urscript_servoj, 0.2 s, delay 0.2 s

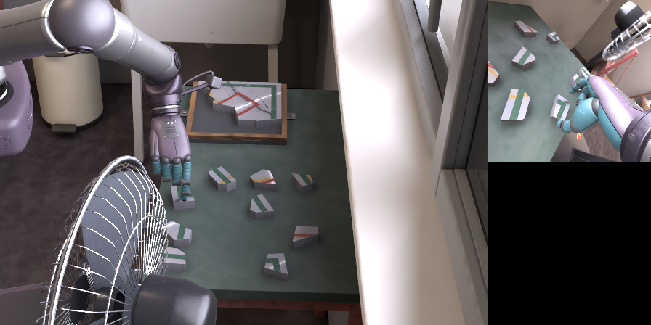R joints 49 65 57 119 -98 84 157, 423 -129 49, 0 -1 -100, -3 -100 1, 44, tips 15 6 124, 15 87 126, 7 43 74, -10 40 66, -22 39 59. Torso joints 693. Base. Camera 235 -1382 1052, 20 77 -60, 97 -24 1
servoj([0.8613, 1.1275, 0.9901, 2.0699, -1.7113, 1.4673, 2.7405])
rq_move(138)
set_thumb([0.015, 0.006, 0.124])
set_index([0.015, 0.087, 0.126])
set_middle([0.007, 0.043, 0.074])
set_ring([-0.010, 0.040, 0.066])
set_little([-0.022, 0.039, 0.059])
set_torso([0.693])
set_base([0.000, 0.000, 0.0000])

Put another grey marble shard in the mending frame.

servoj([0.8329, 1.1890, 0.9468, 2.0458, -1.7590, 1.4687, 2.7782])
set_little([-0.021, 0.040, 0.059])
set_torso([0.694])
